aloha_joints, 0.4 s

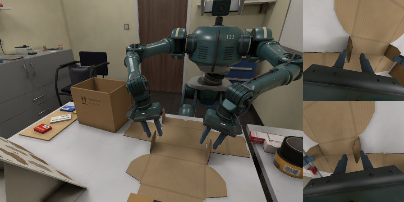R joints 86 35 -100 62 -70 71 -158, 584 -209 73, 0 31 -95, 2 -95 -31, 40. L joints 83 10 -93 55 99 -70 44, 581 -1 71, 1 -31 -95, 2 -95 31, 40. Torso joints 315. Base. Camera 1105 -47 478, -86 -28 -43, -30 95 -2
[1.440, 0.168, -1.618, 0.957, 1.725, -1.214, 0.768, 0.37, 1.507, 0.614, -1.737, 1.091, -1.223, 1.232, -2.764, 0.36, 0.315, 0.000, 0.000, 0.000]

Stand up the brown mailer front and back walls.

[1.450, 0.198, -1.635, 1.045, 1.695, -1.193, 0.827, 0.37, 1.514, 0.592, -1.750, 1.065, -1.226, 1.255, -2.759, 0.36, 0.315, 0.000, 0.000, 0.000]
